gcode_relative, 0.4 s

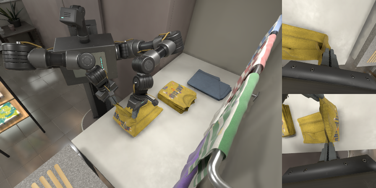R 424 105 1004, 5 32 -94, 57 -79 -24, 3. L 542 191 997, 15 -22 -96, 53 -81 27, 3. Base. Camera 995 62 1649, -66 23 -72, 29 96 4

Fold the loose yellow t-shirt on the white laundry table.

T1 G91 G1 X-24.8 Y45.6 Z-3.5 A1.9 B1.4 C1.1 S0.0
T2 G91 G1 X-26.1 Y45.7 Z-3.8 A-3.2 B-2.1 C-0.1 S0.0
